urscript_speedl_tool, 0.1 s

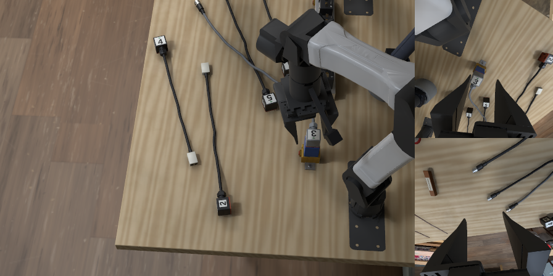R -27 1162 1224, 1 100 0, -7 0 -100, 75. L 147 1152 693, 7 100 -5, -98 6 -17, 52. Camera 1281, -4 86 52, 100 5 0

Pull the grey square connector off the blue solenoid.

speedl(in_tool([0.000, 0.000, 0.000, 0.00, 0.00, 0.00]), a=5) # right
rq_move(0) # right
speedl(in_tool([-0.002, -0.081, 0.013, -0.05, 0.08, 0.56]), a=5) # left
rq_move(78) # left
